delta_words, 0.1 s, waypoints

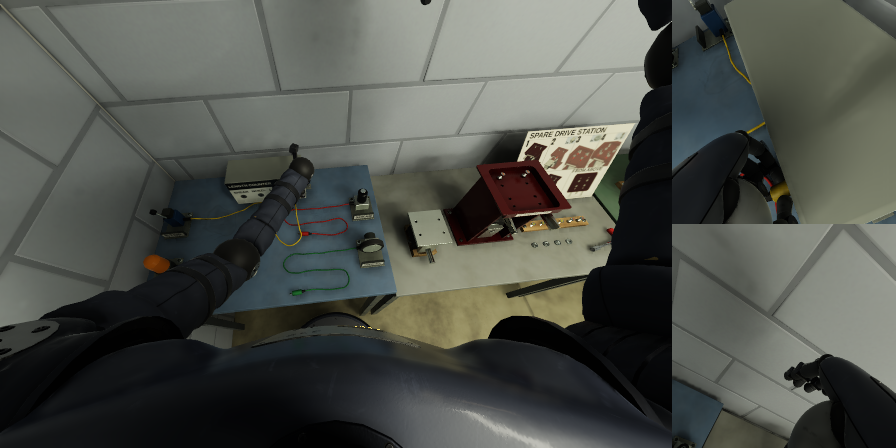R 125 121 483, 0 100 0, 0 0 100, 96, tips 15 -12 123, 21 106 124, 4 106 125, -13 107 122, -28 104 102. L -150 708 486, 26 94 24, 94 -30 16, 4, tips 17 -34 106, 18 -60 107, 6 -45 63, -10 -43 56, -22 -42 51. Base. Head 0 62. Camera 744, 0 88 47, 100 0 0

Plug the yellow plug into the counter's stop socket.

R down 1 away 1 tipaway 0 L up 1 away 2 tipaway 0 close 4t502489495i502511494m500501500r500500500l501501501 B500500499 E501499
